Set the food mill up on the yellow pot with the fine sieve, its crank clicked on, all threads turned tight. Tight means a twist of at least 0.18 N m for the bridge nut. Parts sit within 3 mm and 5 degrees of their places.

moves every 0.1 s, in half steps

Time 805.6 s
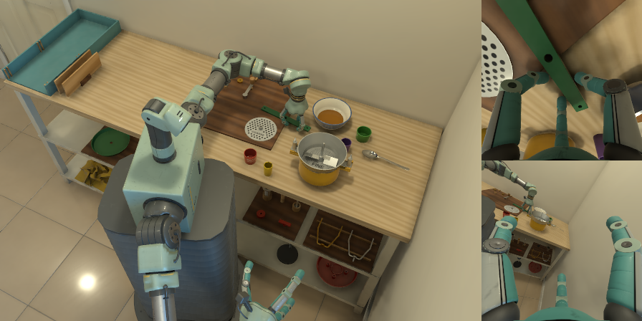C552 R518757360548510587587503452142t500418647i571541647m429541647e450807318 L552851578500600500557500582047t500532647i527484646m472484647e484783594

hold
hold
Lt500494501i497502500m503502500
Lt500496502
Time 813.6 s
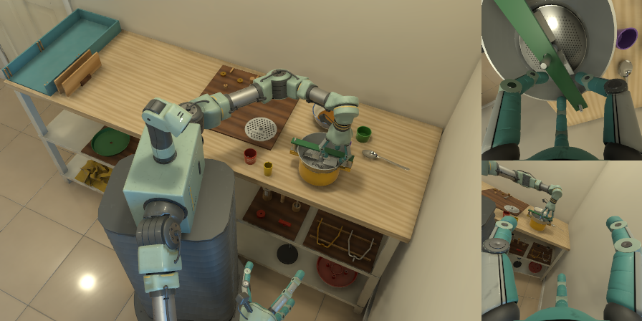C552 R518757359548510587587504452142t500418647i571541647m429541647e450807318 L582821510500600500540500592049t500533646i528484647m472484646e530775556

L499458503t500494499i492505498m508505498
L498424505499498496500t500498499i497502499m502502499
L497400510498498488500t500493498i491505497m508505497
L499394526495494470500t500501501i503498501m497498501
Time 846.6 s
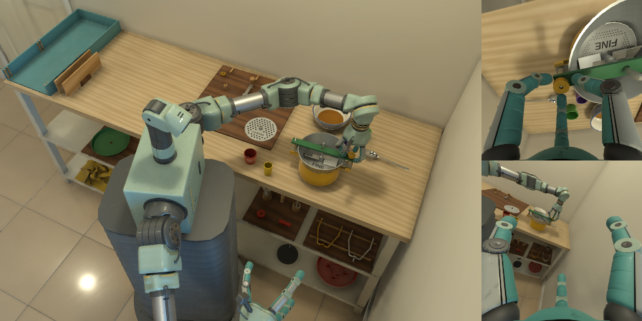C552 R518757359548510587587504452142t500418647i571541647m429541647e449807318 L596817507499600500401499512037t500527646i523487647m477487647e537773542

hold
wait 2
Lt500495500i495503500m505503500
hold
Li495503500m505503500
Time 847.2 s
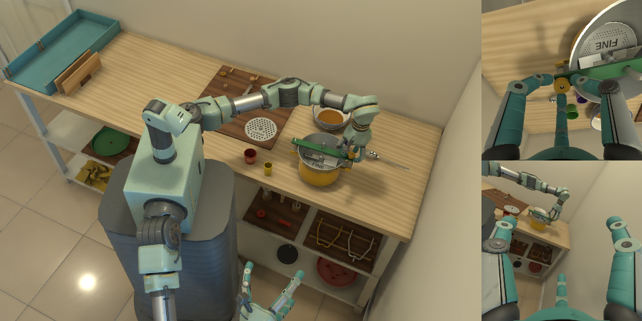C552 R518757359548510587587504452142t500418647i571541647m429541647e449807318 L596817507499600500401499512030t500523646i520489647m480488647e537773542

Lt500495500i495503500m505503500
Lt500495500i495503500m505503500
Li499501499m505503499
Lt500498499i496503498m504502498
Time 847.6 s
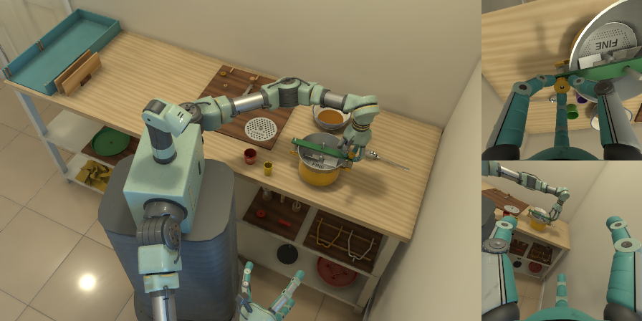C552 R518757359548510587587504452142t500418647i571541647m429541647e449807318 L596817506499600500401499512023t500520647i517490647m484490648e537773542

Lt500493496i489506494m510506494
Lt500491495i486508493m512507493
hold
L497496503500524500500
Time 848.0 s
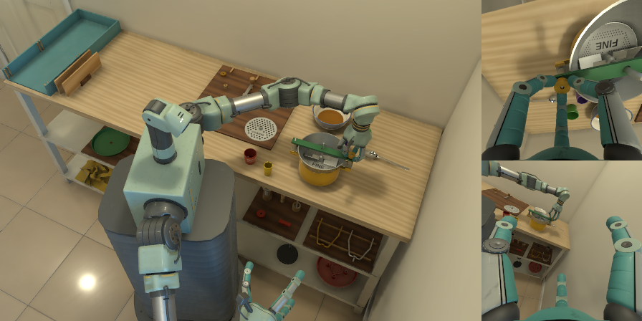C552 R519757359548510587587504452142t500418647i571541647m429541647e449807318 L596817506499600500401499512021t500519646i516491647m485491646e537773542

L497496503500566500500
L497496503500608500500i488507494
L497496503499632498500
L497496503499642498500
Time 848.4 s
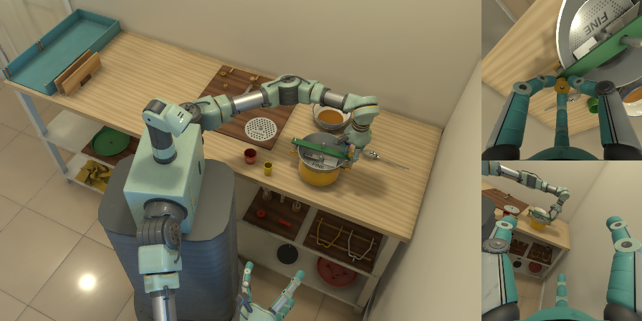C552 R519757359548510587587504452142t500418647i571541647m429541647e449807318 L596817507500600500421500561021t500519646i516491647m484491646e537771543

L497496503499644498500
L499496503500646500500
L498496501500646500500
L498496501500648500500
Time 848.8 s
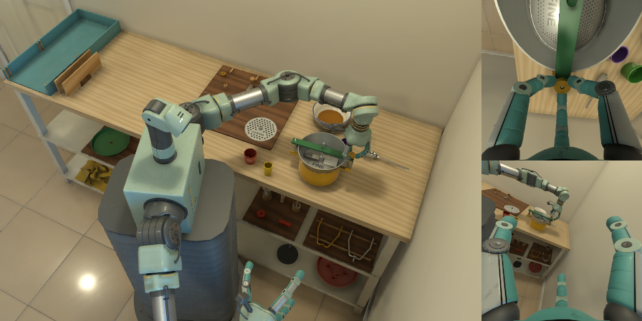C552 R518757359548510587587504452142t500418647i571541647m429541647e449807318 L596817507500600500488500599021t500519646i516491647m484491646e536767543

L498496501500648500500
L496496501500648500500
L497496503500646500500
L496496501500646500500
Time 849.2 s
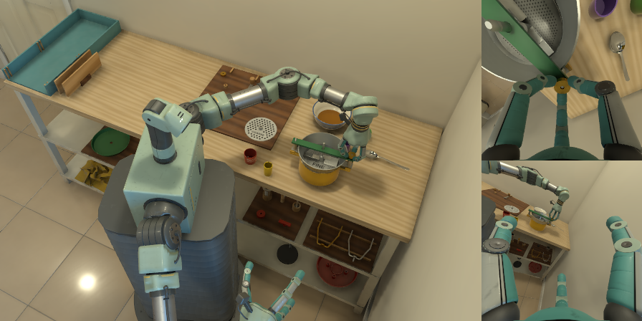C552 R519757359548510587587504452142t500418647i571541647m429541647e449807318 L596817507500600500562500578021t500519646i516491647m484491646e536764544

L499496503500646500500
L498496501500646500500
L498498501500646500500
L498496501500646500500
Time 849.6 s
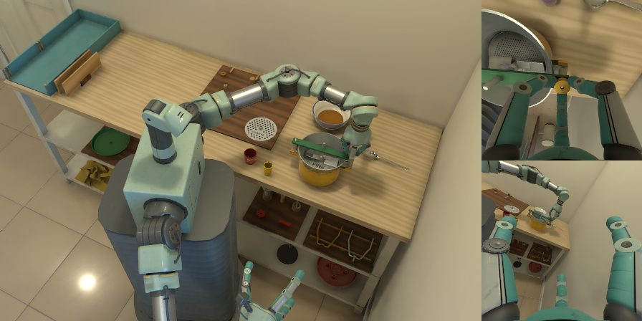C552 R518757359548510587587504452142t500418647i571541647m429541647e449807318 L596817507500600500599500511021t500519646i516491647m484491646e536761543

L496496501498648501500
L497496503498648501500
L497496503498648501500
L496498501500646500500
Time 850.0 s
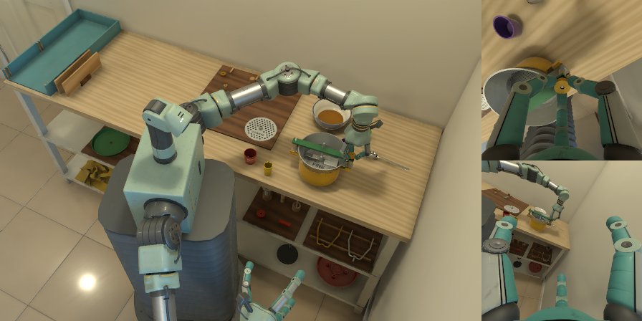C552 R519757359548510587587504452142t500418647i571541647m429541647e449807318 L596817507500600500578500437021t500519646i516491647m484491646e535758543

L496498501500646500500t500491496m513506493
L496498501500646500500t500491497m512506494e502500493
L496496501500646500500m513506494
L496498501498646501500m512506494
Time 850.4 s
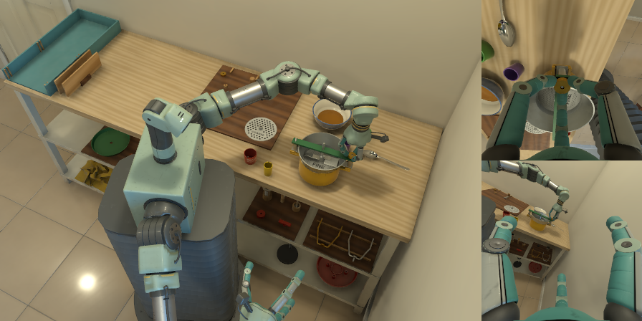C552 R519757359548510587587504452142t500418647i571541647m429541647e449807318 L596817507500600500510500401021t500519646i516491647m485491646e535757543

L496498501498646501500t500491496m513506494
L496498501498648501500t500489495i486508492m514507492
L497498503500648500500t500491496i487507494m513506494
L496498501500648500500t500490495i486508492m514508492
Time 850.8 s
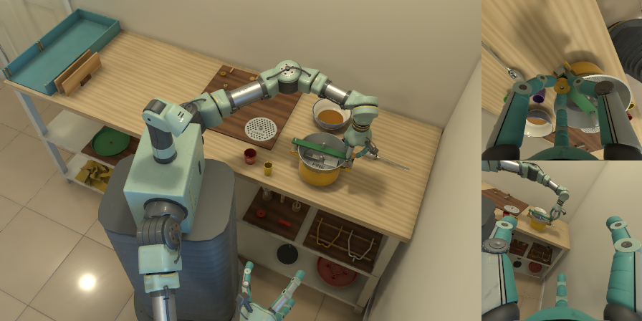C552 R519757359548510587587504452142t500418647i571541647m429541647e449807318 L596818506500600500436500423020t500519646i516491647m485491646e535755542

L497496503500646500500t500489494i484509491m516509491
L497498503500622500500t500492496i488507494m512506494
L497496503500580500500t500491496i487508493m514507493
L497496503500540500500t500492497i488507494m512506494
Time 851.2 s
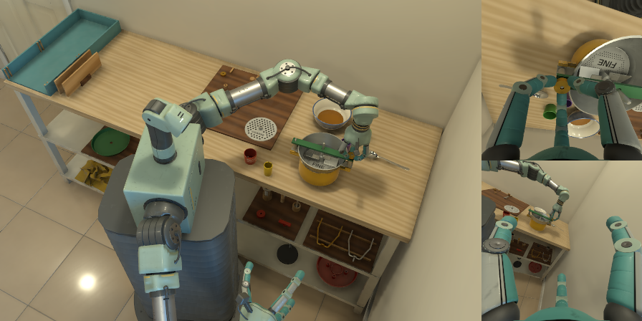C552 R518757359548510587587504452142t500418647i571541647m429541647e449807318 L596818506500600500403500474020t500519646i516491647m485491646e535754542

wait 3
Lt500494498i491505496m509505496
Lt500498499i497502499m503502499
Lt500501500i501500500m499500500
Lt500502500i502499500m498499500
Lt500503500i503499500m497498500
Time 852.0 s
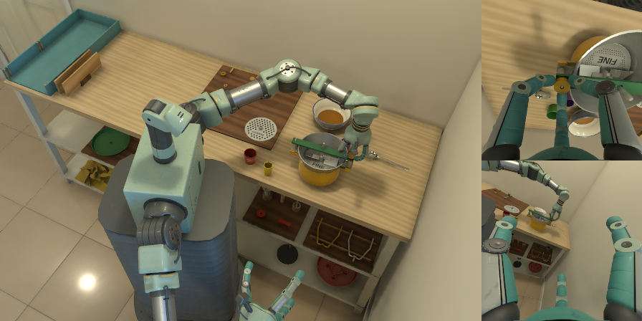C552 R518757359548510587587504452142t500418647i571541647m429541647e449807318 L596817507499600500403500477025t500521646i518490647m483490647e535754542

Lt500504500i503498500m497498500
Lt500505500i505497500m495497500
hold
hold
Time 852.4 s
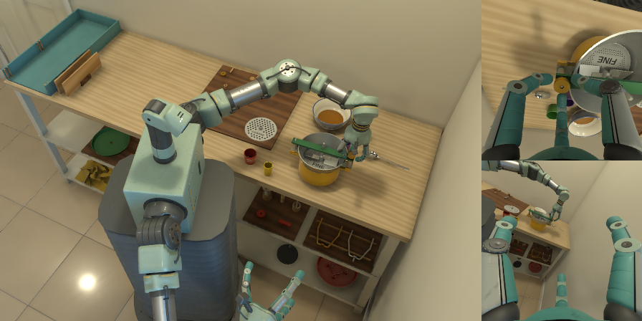C552 R518757359548510587587504452142t500418647i571541647m429541647e449807318 L596817507499600500403500477035t500526646i522487647m478487647e535754542

hold
L496498501500494500500
L496498501500456500500
L496498501500414500500
L497498503499378498500
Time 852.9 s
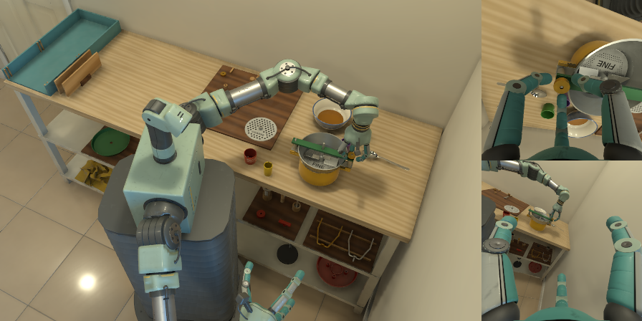C552 R518757359548510587587504452142t500418647i571541647m429541647e449807318 L596817506499600500408500461037t500526646i523487647m477487647e535754542

L497500503499362498500
L497498503499356498500
L497498503500354500500
L496498501500352500500
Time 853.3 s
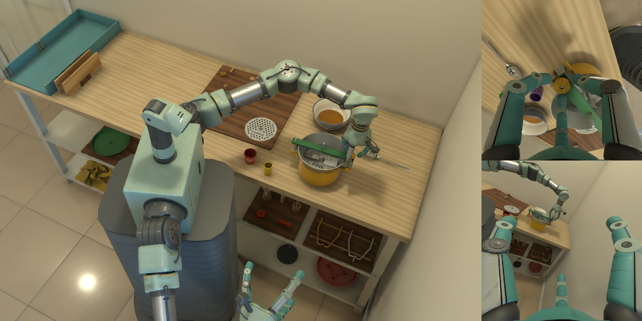C552 R518757359548510587587504452142t500418647i571541647m429541647e449807318 L596818507500600500459500409037t500526646i523487647m477487647e535755543

L498498501500352500500
L498498501500354500500
L499498503500354500500
L497498503500354500500
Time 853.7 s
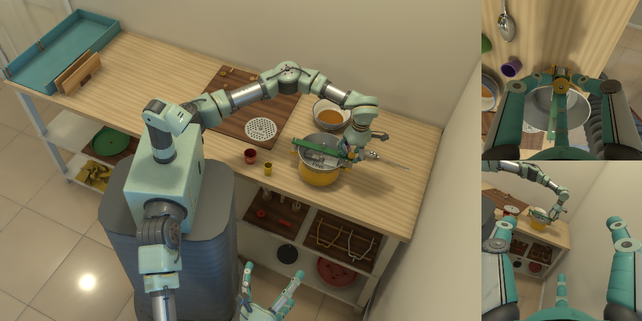C552 R518757359548510587587504452142t500418647i571541647m429541647e449807318 L596817506500600500537500407037t500526646i523487647m477487647e535757543

L497498503500352500500e504522499
L497498503499354498500
L497498503500354500500
L497498503500354500500
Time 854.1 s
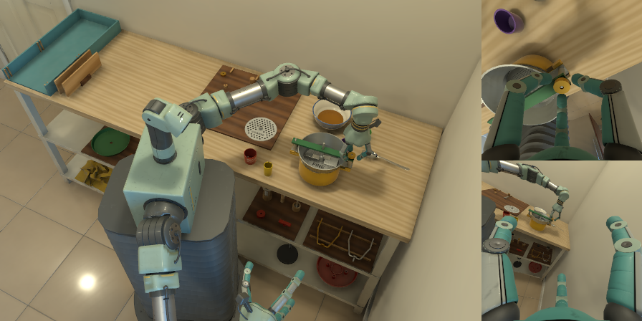C552 R518757359548510587587504452142t500418647i571541647m429541647e449807318 L596818507500600500592500461037t500526646i523487647m477487647e535760544

L496498501500354500500
L498498501502352499500
L496498501500352500500
L498496501500354500500
